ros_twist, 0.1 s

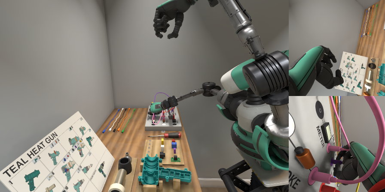R 546 -444 48, 16 -71 -69, 99 14 8, 0, tips 14 37 105, 18 58 109, 7 44 65, -10 42 57, -22 40 52. L 479 134 561, 34 20 -92, -72 68 -12, 13, tips 17 -27 107, 17 -66 107, 6 -44 75, -10 -40 66, -21 -39 59. Base. Camera 496 760 536, 9 -96 -27, -100 -8 -5

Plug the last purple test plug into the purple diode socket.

right_twist: {linear: {x: -0.007, y: 0.021, z: 0.042}, angular: {x: 0.00, y: 0.00, z: 0.00}}
right_gripper: {position: 0.010}
right_thumb: {thumb_x: -0.008, thumb_y: -0.033, thumb_z: 0.010}
right_index: {index_x: -0.010, index_y: 0.040, index_z: 0.007}
right_middle: {middle_x: 0.007, middle_y: 0.005, middle_z: 0.020}
right_ring: {ring_x: 0.001, ring_y: -0.006, ring_z: 0.048}
right_little: {little_x: -0.006, little_y: -0.002, little_z: -0.020}
left_twist: {linear: {x: 0.000, y: 0.000, z: 0.000}, angular: {x: 0.00, y: 0.00, z: 0.00}}
left_gripper: {position: 0.013}
left_thumb: {thumb_x: 0.000, thumb_y: 0.000, thumb_z: 0.000}
left_index: {index_x: 0.000, index_y: 0.000, index_z: 0.000}
left_middle: {middle_x: 0.000, middle_y: 0.000, middle_z: 0.000}
left_ring: {ring_x: 0.000, ring_y: 0.000, ring_z: 0.000}
left_little: {little_x: 0.000, little_y: 0.000, little_z: 0.000}
cmd_vel: {linear: {x: 0.000, y: 0.000}, angular: {z: 0.00}}
